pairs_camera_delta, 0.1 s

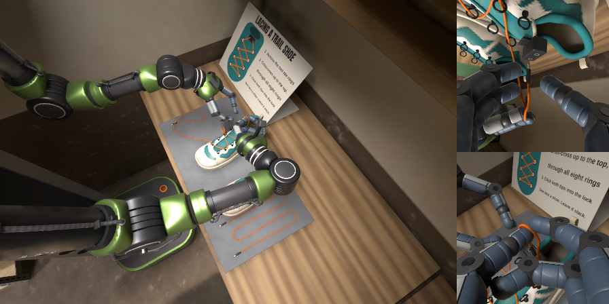R 64 -99 680, -1 -67 74, 98 14 14, 0, tips 0 -8 145, 12 6 145, -12 -21 98. L 11 -133 729, 63 68 39, 59 -74 33, 18, tips 0 16 146, 12 -19 146, -12 -19 147. Base. Camera 800, 0 -41 -91

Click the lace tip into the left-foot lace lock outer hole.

R: position x=+0 y=+0 z=+0 thumb thumb_x=+0 thumb_y=+0 thumb_z=+0 index index_x=+0 index_y=-2 index_z=-1 middle middle_x=+0 middle_y=-1 middle_z=+0 | L: position x=+0 y=+0 z=+0 thumb thumb_x=+0 thumb_y=+0 thumb_z=+0 index index_x=+0 index_y=+0 index_z=+0 middle middle_x=+0 middle_y=+0 middle_z=-1 | base forward=+0 left=+0 turn_left=+0.0
